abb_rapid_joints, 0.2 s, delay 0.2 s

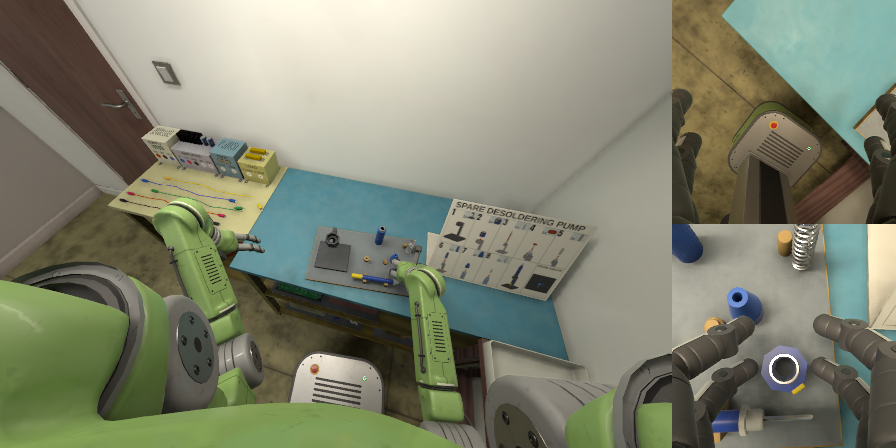R joints -4 -40 47 89 15 -72 118, 478 -185 56, 57 -3 -82, -5 -100 0, 41, tips 18 -28 146, 18 29 147, -18 29 147, -18 -29 147. L joints 35 -39 72 88 125 150 -146, 370 361 187, 18 -2 -98, 60 -79 13, 126, tips 18 74 147, 18 -74 147, -18 -74 147, -18 74 147. Torso joints 771. Base. Camera 103 11 807, 57 9 -82, 15 -99 0
T_ROB_R: MoveAbsJ [-4.3,-40.5,47.2,89.3,15.3,-72.0,118.1], vmax, fine, tool0;
T_ROB_R: g_MoveTo 41.4;
T_ROB_R: Set_thumb [18.4,-28.4,146.5];
T_ROB_R: Set_index [18.4,29.1,146.8];
T_ROB_R: Set_middle [-18.4,29.1,146.8];
T_ROB_R: Set_ring [-18.4,-29.1,146.8];
T_ROB_L: MoveAbsJ [34.6,-38.6,72.1,88.2,125.4,150.4,-145.8], vmax, fine, tool0;
T_ROB_L: g_MoveTo 126.1;
T_ROB_L: Set_thumb [18.4,74.0,146.6];
T_ROB_L: Set_index [18.4,-74.1,146.5];
T_ROB_L: Set_middle [-18.4,-74.1,146.5];
T_ROB_L: Set_ring [-18.4,74.1,146.5];
Set_torso [770.7];
Set_base [0.0,0.0,0.0];

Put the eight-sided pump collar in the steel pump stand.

T_ROB_R: MoveAbsJ [-4.3,-40.3,46.7,88.9,14.9,-71.0,117.9], vmax, fine, tool0;
T_ROB_R: g_MoveTo 25.8;
T_ROB_R: Set_thumb [18.4,-21.3,146.0];
T_ROB_R: Set_index [18.4,21.7,145.8];
T_ROB_R: Set_middle [-18.4,21.7,145.8];
T_ROB_R: Set_ring [-18.4,-21.7,145.8];
Set_base [-0.1,0.1,0.0];
